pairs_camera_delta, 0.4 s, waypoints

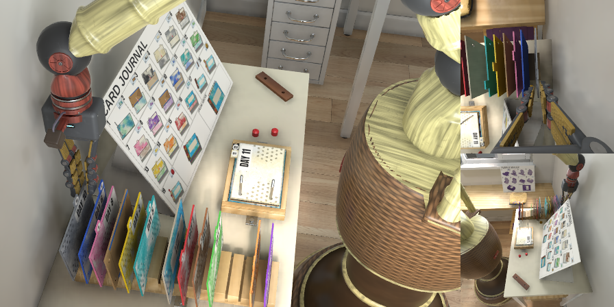R -263 52 1116, -5 76 65, -99 -12 7, 13. Camera 1876, 5 -64 -77

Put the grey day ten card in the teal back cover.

position x=+0 y=+5 z=+3 rotation rx=+0.0 ry=+0.0 rz=+0.1
